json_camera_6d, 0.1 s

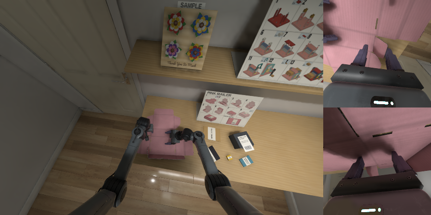R 45 259 906, -64 33 69, -3 89 -45, 80. L -105 195 884, 5 45 89, -100 -1 6, 52. Base. Head 0 63. Camera 945, 0 -45 -89
{"right": {"position": [0.045, 0.259, 0.906], "rotation": [0.765, 0.312, 0.563, -0.030, 0.891, -0.453], "gripper": 0.080}, "left": {"position": [-0.105, 0.195, 0.884], "rotation": [-0.034, 0.891, -0.453, -0.998, -0.008, 0.060], "gripper": 0.052}, "base": [0.000, 0.000, 0.000], "head": [0.001, 1.101]}

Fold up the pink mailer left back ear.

{"right": {"position": [0.044, 0.268, 0.912], "rotation": [0.771, 0.307, 0.558, -0.025, 0.890, -0.455], "gripper": 0.080}, "left": {"position": [-0.078, 0.195, 0.879], "rotation": [-0.040, 0.891, -0.453, -0.996, -0.002, 0.084], "gripper": 0.050}, "base": [0.000, 0.000, 0.000], "head": [0.001, 1.101]}
